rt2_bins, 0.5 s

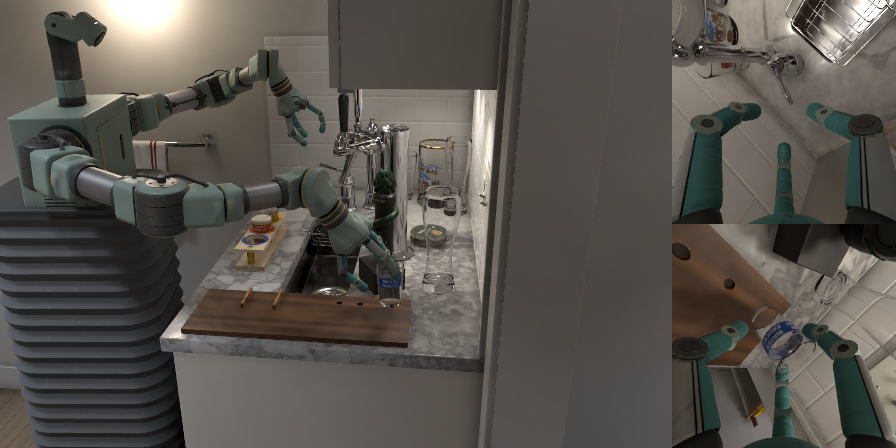R 736 -277 102, 61 9 -79, 78 11 61, 67, tips 0 -53 146, 32 14 153, -33 16 153. L 547 370 232, 44 17 -88, -42 -83 -37, 60, tips 0 38 146, 33 -19 146, -32 -18 147. Base. Camera 681 -1472 678, -3 93 -37, 100 3 -2

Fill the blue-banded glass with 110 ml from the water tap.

0 127 128 139 128 128 128 161 128 128 128 128 128 128 128 128 128 128 128 128 128 128 128 147 128 128 128 128 128 128 128 128 128 128 128 128
